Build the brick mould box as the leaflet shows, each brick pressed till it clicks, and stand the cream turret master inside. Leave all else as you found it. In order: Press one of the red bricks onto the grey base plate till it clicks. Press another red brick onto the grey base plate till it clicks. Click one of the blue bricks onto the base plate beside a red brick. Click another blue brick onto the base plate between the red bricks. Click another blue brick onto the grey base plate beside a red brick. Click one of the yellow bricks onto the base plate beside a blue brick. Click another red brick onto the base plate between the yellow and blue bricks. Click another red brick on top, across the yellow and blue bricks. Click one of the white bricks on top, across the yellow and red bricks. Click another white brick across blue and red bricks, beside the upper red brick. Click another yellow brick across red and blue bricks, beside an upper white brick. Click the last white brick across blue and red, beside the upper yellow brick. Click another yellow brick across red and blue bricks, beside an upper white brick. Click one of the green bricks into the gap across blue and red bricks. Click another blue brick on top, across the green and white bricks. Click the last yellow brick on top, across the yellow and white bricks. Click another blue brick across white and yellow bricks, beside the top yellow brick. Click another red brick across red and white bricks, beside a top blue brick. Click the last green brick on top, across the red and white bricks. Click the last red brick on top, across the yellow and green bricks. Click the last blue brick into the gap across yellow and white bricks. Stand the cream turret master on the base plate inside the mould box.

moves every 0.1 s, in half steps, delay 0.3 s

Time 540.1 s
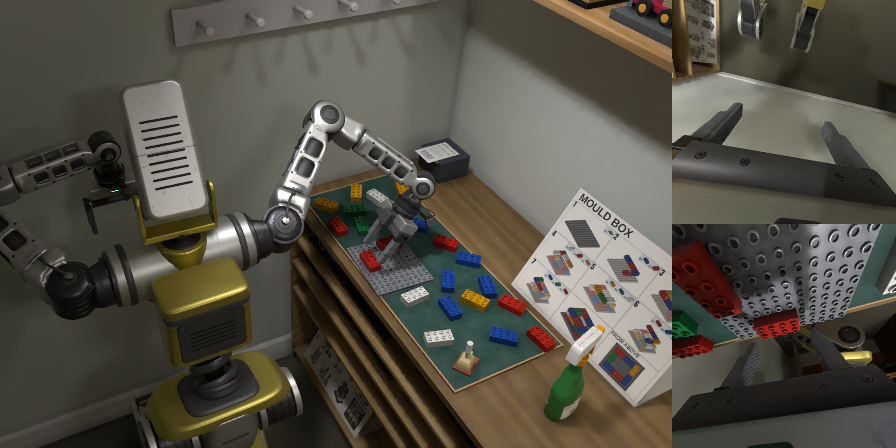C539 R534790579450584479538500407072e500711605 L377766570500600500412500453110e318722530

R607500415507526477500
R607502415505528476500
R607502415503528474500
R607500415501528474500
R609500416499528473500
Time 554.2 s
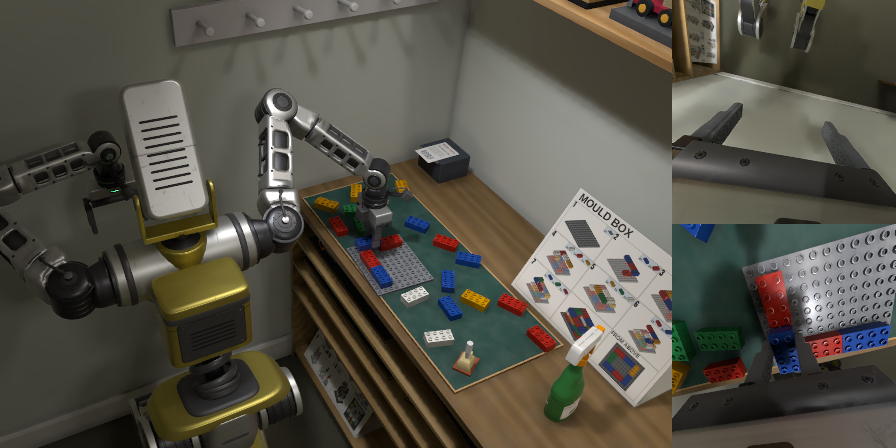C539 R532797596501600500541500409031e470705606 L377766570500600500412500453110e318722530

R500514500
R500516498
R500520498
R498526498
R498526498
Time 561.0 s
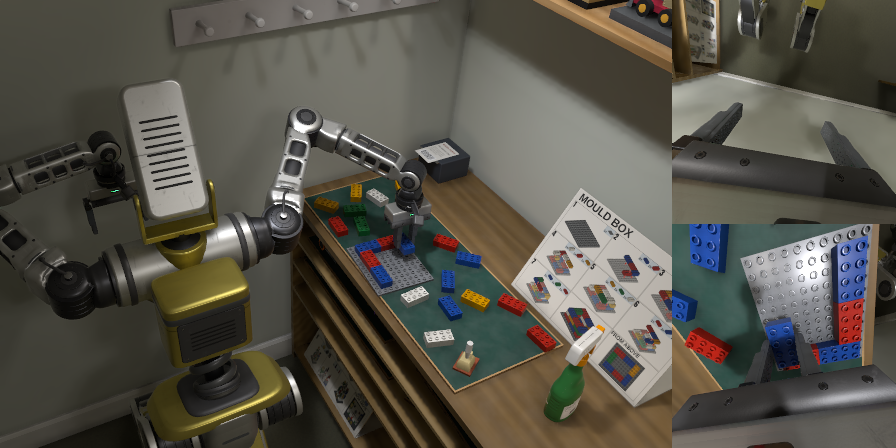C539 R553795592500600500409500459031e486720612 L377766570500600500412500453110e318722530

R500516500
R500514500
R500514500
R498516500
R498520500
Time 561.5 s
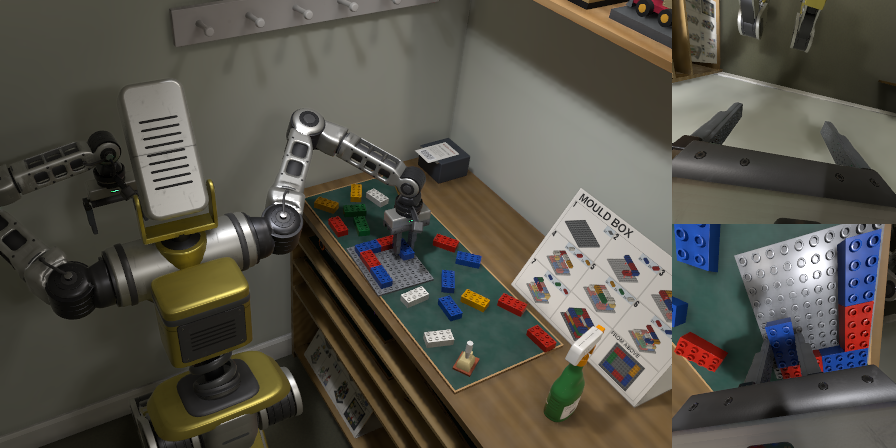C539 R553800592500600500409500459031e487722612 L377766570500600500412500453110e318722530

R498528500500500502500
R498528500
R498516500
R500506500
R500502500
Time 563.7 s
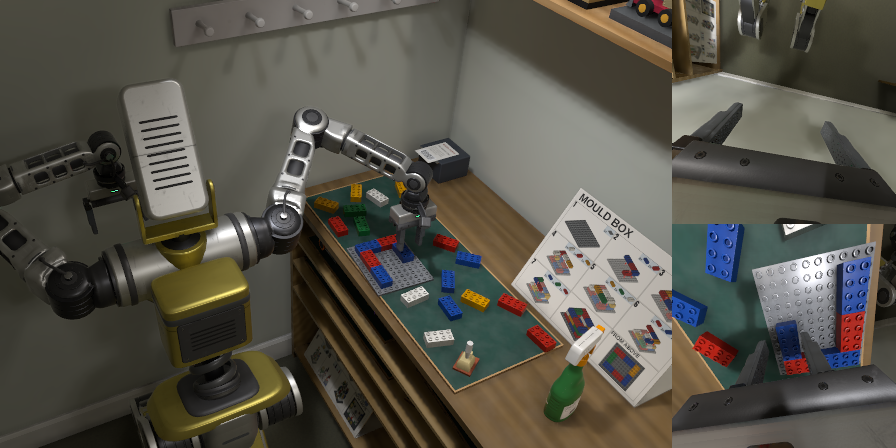C539 R559792586500600500412500452046e493719610 L377766570500600500412500453110e318722530

R594500405500464500500
R594500407500466498500
R586502415500470498500
R573506429500474498500
R551514449500480500500
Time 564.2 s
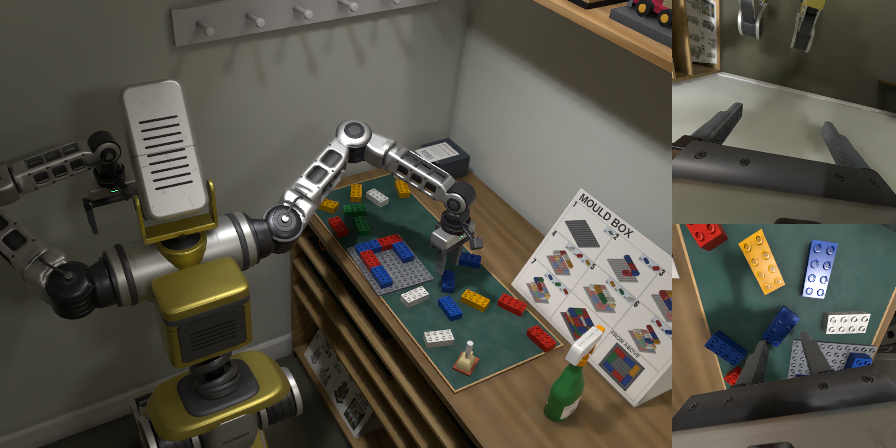C539 R582792562500600500430500428046e521723598 L377766570500600500412500453110e318722530

R531518469500488500500
R515514487
hold
R500500500500500498500
hold
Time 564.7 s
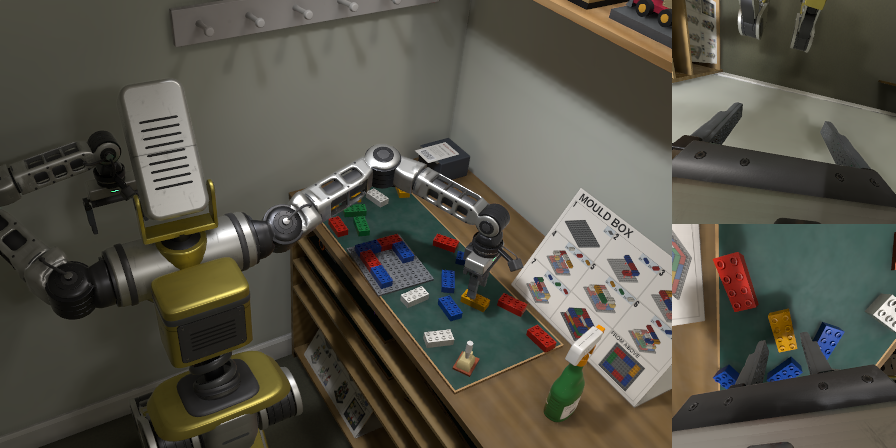C539 R595795550499600500442500418046e534730587 L377766570500600500412500453110e318722530

hold
R500514500
R500528500
R500534500
R500530500
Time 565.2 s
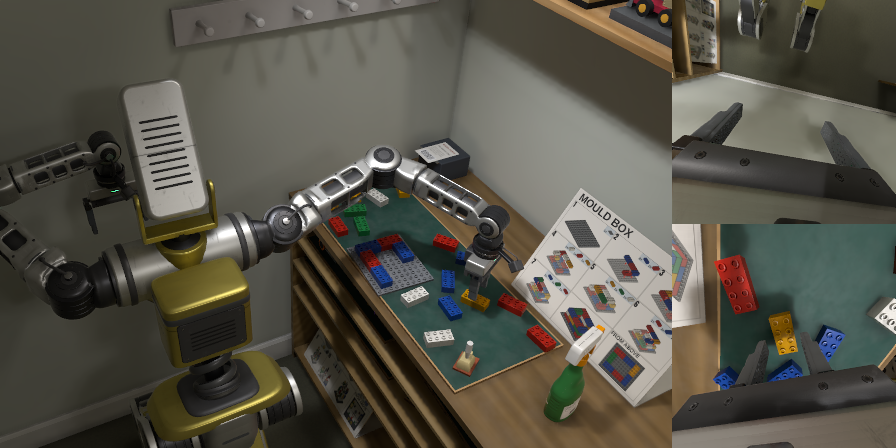C539 R595796550500600500442500418046e534730587 L377766570500600500412500453110e318722530

R500522500
R500514500
hold
hold
R500500502
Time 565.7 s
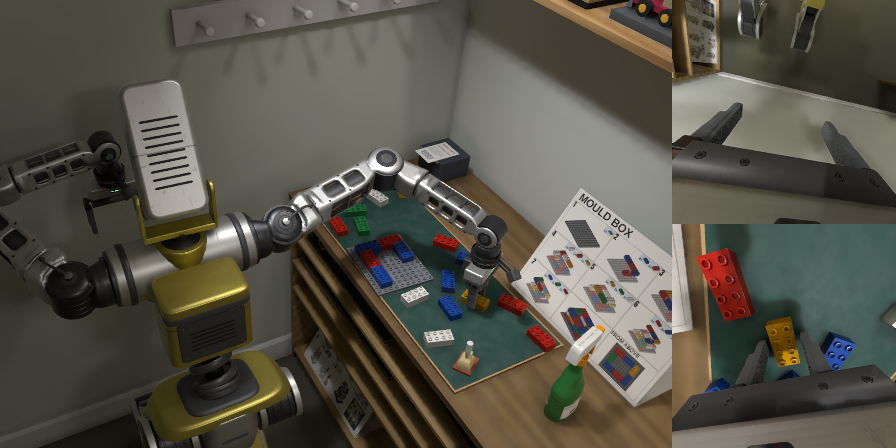C539 R595803550500600500442500418046e535731586 L377766570500600500412500453110e318722530

hold
hold
hold
R500500500500500500460
R500500500500500500460
R500500500500500500460
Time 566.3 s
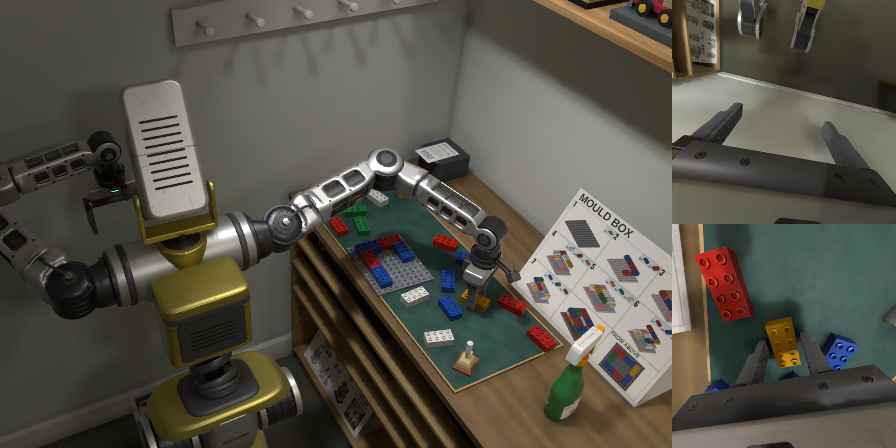C539 R595803550500600500442500418046e535731586 L377766570500600500412500453110e318722530

R500500500500500500490
R500496500500500500490
R500488500500500500490
R500474500
R498458500
R487452506500492500500
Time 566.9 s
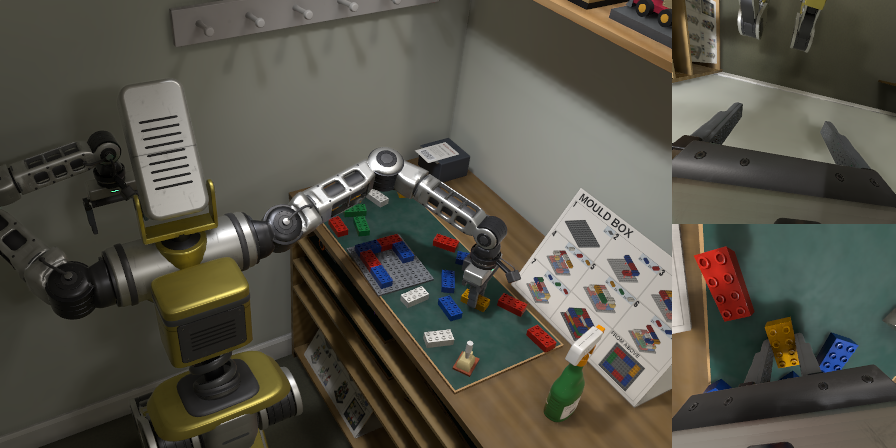C539 R595802550500600500442500418031e534731586 L377766570500600500412500453110e318722530

R467456514500478500500
R440466527500458500500
R411480537500440500500
R391494546498428502500
R380500552498420502500
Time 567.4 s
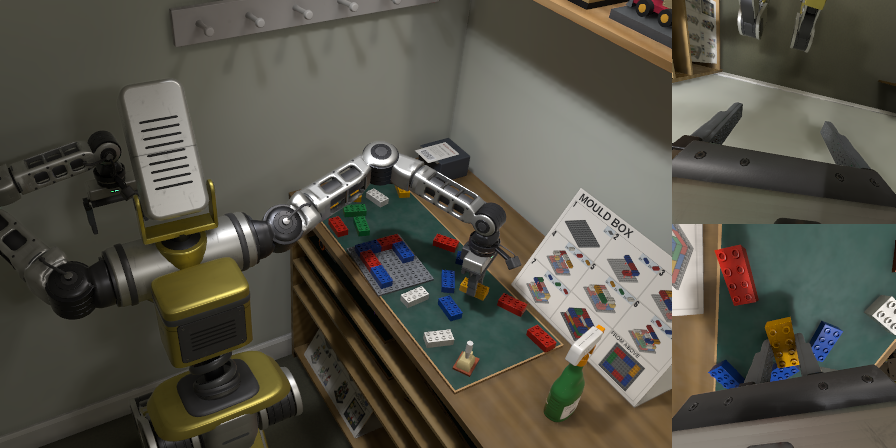C539 R590792552501600500452501412031e528725592 L378766570500600500412500453110e318722530

R382506550500420502500
R391512544500428502500
R416518534500444502500
R444518524500462502500
R471512513500480502500
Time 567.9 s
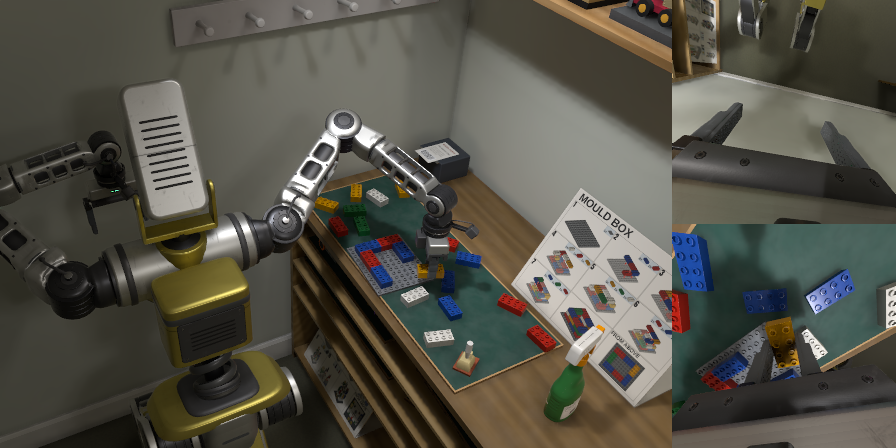C539 R561791564501600500517500401031e502712605 L377766570500600500412500453110e318722530

R489506506500492500500
R498502502500498500500
hold
hold
R500506500
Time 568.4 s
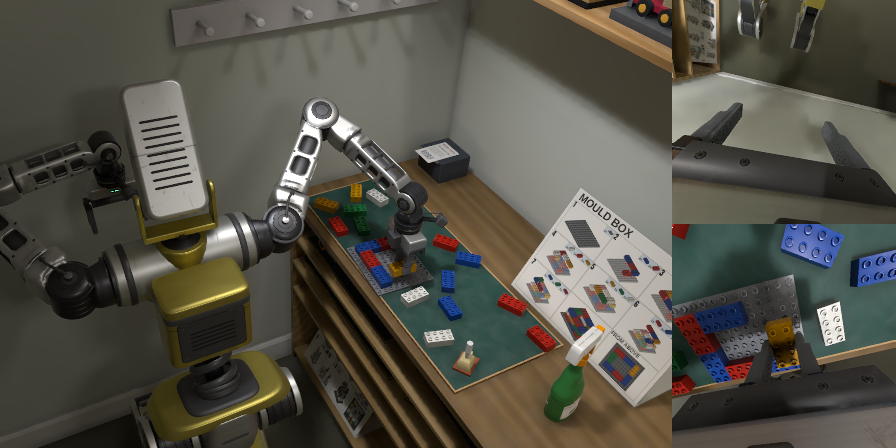C539 R550794569500600500541500409031e495710606 L377766570500600500412500453110e318722530

R500514502
R500516502
R500516500
R500516498
R500516498
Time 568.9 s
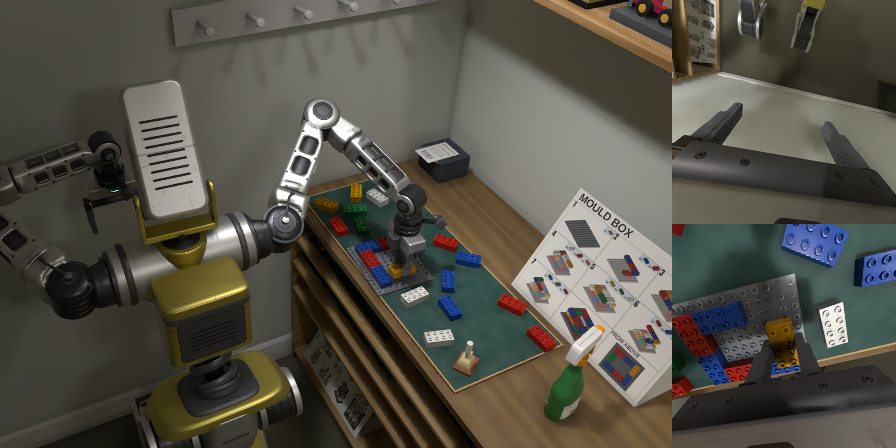C539 R550797569500600500541500409031e496711606 L377766570500600500412500453110e318722530

R500514500
R500514500
R500516500
R498520500
R496526499502502502500
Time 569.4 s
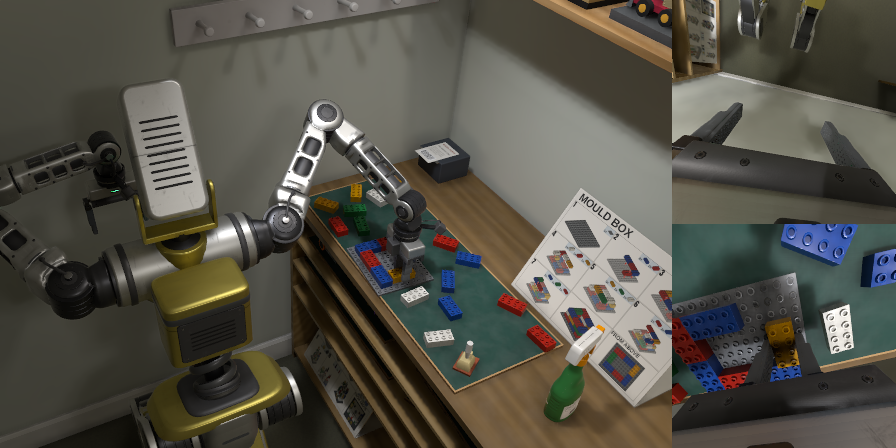C539 R550801569500600500541500409031e498712606 L377766570500600500412500453110e318722530

R496526499
R498514500500500502500
R500504500
R500502500
hold
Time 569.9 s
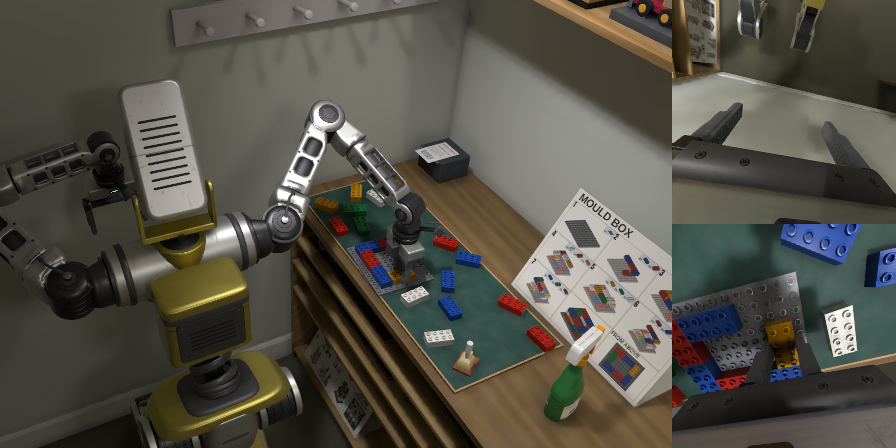C539 R550802569500600501541500409031e499712606 L377766569500600500412500453110e318722530

hold
hold
R500502500500500500515
hold
R500500500
hold
